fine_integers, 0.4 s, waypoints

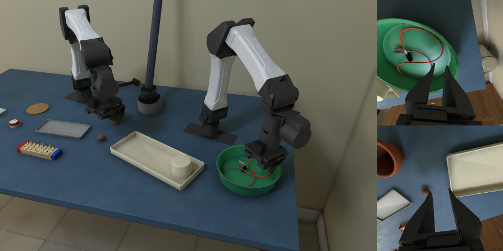R 240 23 90, 4 0 -100, 17 99 1, 35. L 220 551 56, 13 -8 -99, 45 89 -1, 22. Camera 917 628 654, -75 -36 -56, -44 90 0
23980,2334,9028,2641,30901,26,3453,21988,55089,5597,6871,29112,-676,2200

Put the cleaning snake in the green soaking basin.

23967,2347,9013,2636,30902,28,3453,22558,54374,12508,6972,28937,-171,2200
